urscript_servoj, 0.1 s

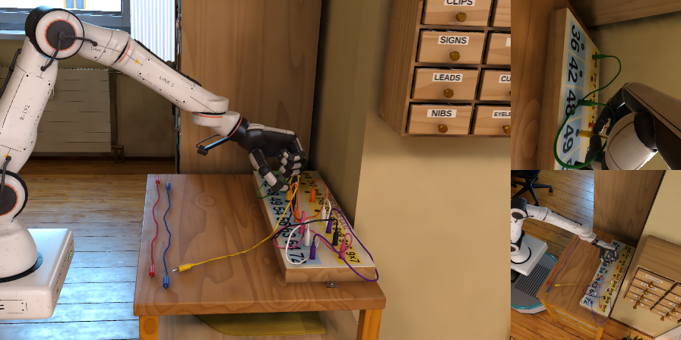R joints -25 18 107 -91 26 34, 732 172 849, 47 -54 -70, 76 65 0, 0, tips 24 53 155, 26 78 157, 9 61 103, -14 57 91, -30 56 82. Torso joints 332. Base. Camera 454 -1249 1438, 12 93 -35, 99 -11 5
servoj([-0.4322, 0.3120, 1.8600, -1.5879, 0.4594, 0.5895])
rq_move(255)
set_thumb([0.024, 0.053, 0.155])
set_index([0.026, 0.078, 0.157])
set_middle([0.009, 0.061, 0.103])
set_ring([-0.014, 0.057, 0.091])
set_little([-0.030, 0.056, 0.082])
set_torso([0.332])
set_base([0.000, 0.000, 0.0000])

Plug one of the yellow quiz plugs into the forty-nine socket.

servoj([-0.4279, 0.3237, 1.8754, -1.6440, 0.4538, 0.6514])
set_thumb([0.026, 0.068, 0.148])
set_index([0.028, 0.065, 0.150])
set_middle([0.009, 0.061, 0.098])
set_ring([-0.014, 0.057, 0.087])
set_little([-0.029, 0.057, 0.078])
set_base([0.000, 0.000, 0.0001])
